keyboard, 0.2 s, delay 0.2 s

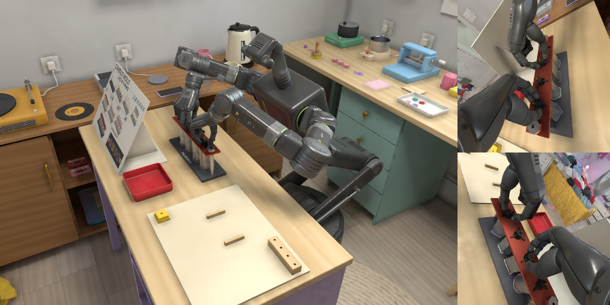R -141 745 1260, 0 100 0, -40 0 -91, 19, tips 15 30 124, 24 64 125, 6 63 126, -10 40 66, -21 39 60. L -80 747 1151, 0 100 0, 86 0 -51, 20, tips 15 -30 124, 23 -64 125, 6 -65 126, -10 -41 66, -21 -39 60. Base. Camera 878, 0 57 82, 100 0 0

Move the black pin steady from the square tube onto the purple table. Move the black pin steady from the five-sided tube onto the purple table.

R> x14 thumb 0 3 0 index 0 -3 0 middle 0 -2 0 L> x20 thumb 0 -2 0 index 0 3 0 middle 1 3 0
